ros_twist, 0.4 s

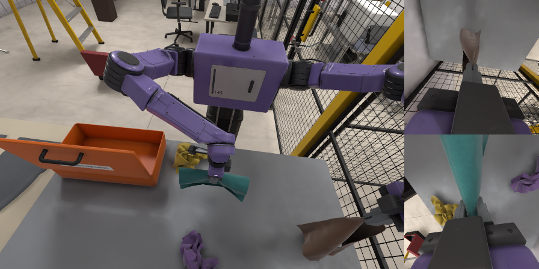R 433 -34 1019, 0 -1 -100, 100 -1 0, 27. L 562 371 1176, 0 0 -100, -100 1 0, 2. Base. Camera 748 -62 1657, -62 -5 -78, -14 99 4

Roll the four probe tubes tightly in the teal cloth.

right_twist: {linear: {x: 0.021, y: 0.079, z: -0.043}, angular: {x: 0.00, y: 0.00, z: 0.00}}
right_gripper: {position: 0.021}
left_twist: {linear: {x: -0.100, y: 0.001, z: -0.123}, angular: {x: 0.00, y: 0.00, z: 0.00}}
left_gripper: {position: 0.000}
cmd_vel: {linear: {x: 0.000, y: 0.000}, angular: {z: 0.000}}
